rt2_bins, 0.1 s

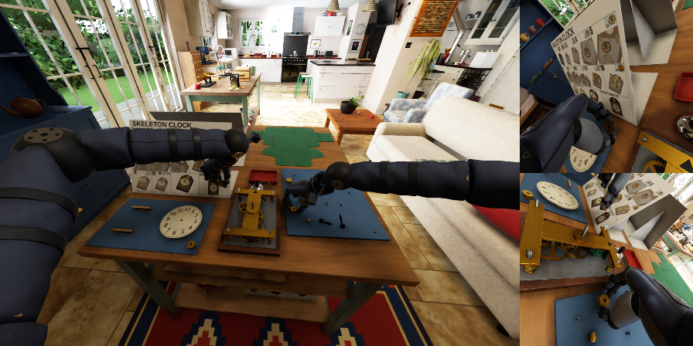R 557 -88 45, 0 0 -100, 66 75 0, 16, tips 15 31 123, 24 62 125, 6 62 125, -10 43 56, -22 42 51. L 599 171 116, 0 1 -100, -59 -81 -1, 16, tips 16 -31 124, 24 -63 126, 7 -61 124, -11 -43 56, -22 -42 51. Base. Camera 137 5 510, 80 5 -60, 6 -100 0

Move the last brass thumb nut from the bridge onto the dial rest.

0 128 128 125 128 128 128 252 128 128 128 128 128 128 128 128 128 128 128 128 128 128 128 125 139 119 129 128 101 253 127 129 128 128 128 128 128 128 128 128 128 128 128 128 128 128 128 128
